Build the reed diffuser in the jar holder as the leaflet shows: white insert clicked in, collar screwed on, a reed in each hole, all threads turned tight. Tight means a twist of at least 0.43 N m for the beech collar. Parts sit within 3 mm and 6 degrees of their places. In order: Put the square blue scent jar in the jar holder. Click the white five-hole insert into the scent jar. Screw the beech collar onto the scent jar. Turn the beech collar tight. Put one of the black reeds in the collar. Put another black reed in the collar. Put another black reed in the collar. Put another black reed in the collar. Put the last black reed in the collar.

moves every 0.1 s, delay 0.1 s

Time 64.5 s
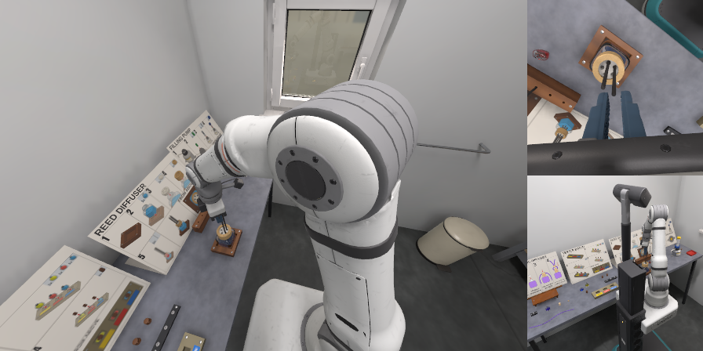C545 R461635335499600501543502410013e518523283

R469492540499510499500
R467500542499510499500
R466503543500510500500
R465504543500509500500
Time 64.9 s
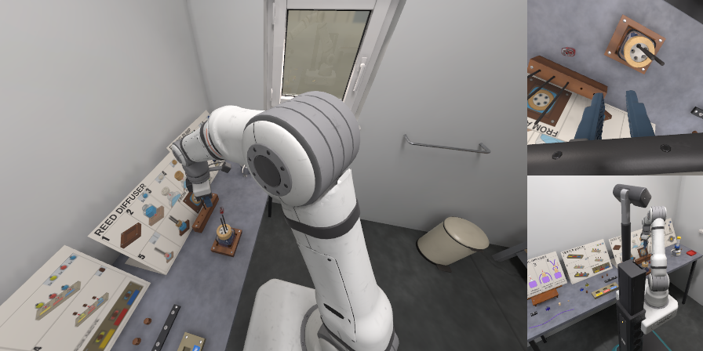C545 R450630350500600500530500404024e509530292

R465504543500509500500
R467506541500509500500
R475508532501508501500
R484509521501506501500
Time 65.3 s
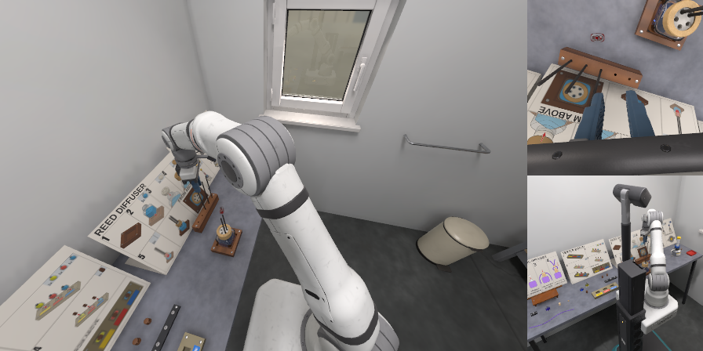C545 R434633369500600499515499401024e495547308

R492506510
hold
hold
hold
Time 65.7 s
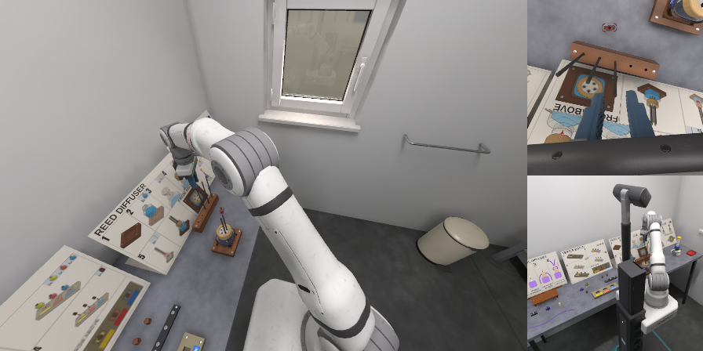C545 R431635373500600500511500401024e494550310

hold
R495507500500500499500
R491513500499500497500
R492517500
